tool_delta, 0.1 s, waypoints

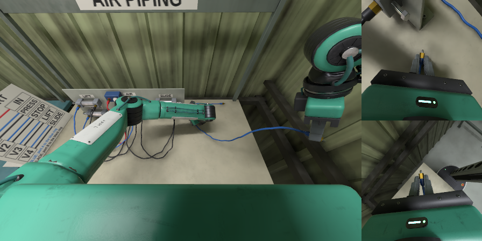R 346 268 159, 39 86 -32, -62 -1 -78, 13. L 81 652 484, -29 87 41, 82 0 57, 13. Base. Head 0 53. Camera 669, 0 80 60, 100 0 0

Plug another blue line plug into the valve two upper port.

R500500500500500500487 L510500483501500499487 B500500500 E504501
